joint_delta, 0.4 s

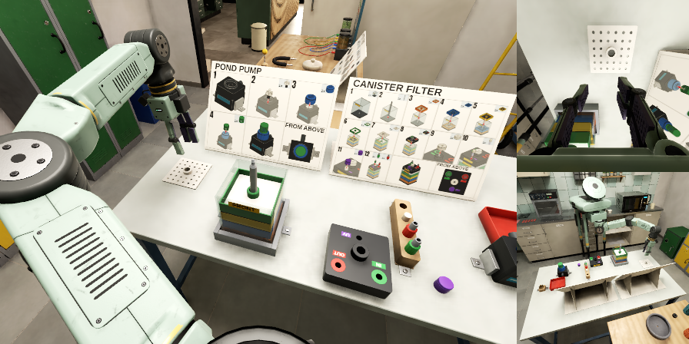R joints -57 107 91 66 66 97 -83, 790 206 147, -5 -13 -99, 95 -31 -1, 48. Torso joints 602. Base. Head 0 44. Camera 238 0 557, 73 0 -69, 0 -100 0

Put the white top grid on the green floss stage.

R524459565498593414508500 B500500500
